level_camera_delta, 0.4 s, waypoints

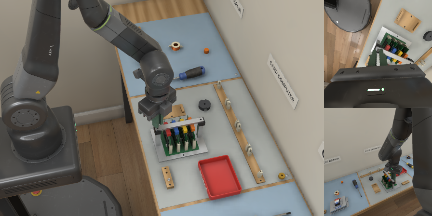R -11 994 761, 0 100 0, 71 0 70, 8. Base. Camera 1121, 0 77 63, 100 0 0

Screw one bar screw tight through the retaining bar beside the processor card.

R500508500500500500492 B500500500
